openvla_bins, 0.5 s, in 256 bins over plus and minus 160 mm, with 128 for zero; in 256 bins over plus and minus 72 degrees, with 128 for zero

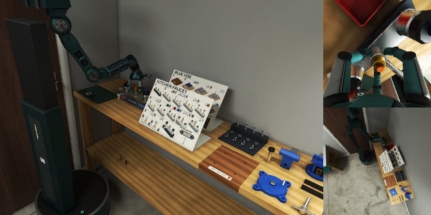R -182 -116 1750, -5 94 35, -45 29 -84, 40, tips 0 -25 151, 25 14 152, -26 15 152. Base. Camera 791, 5 -89 -45

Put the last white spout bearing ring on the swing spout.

128 128 128 128 128 128 85 128 123 129 131 129 128 126 129 129 128 128 128
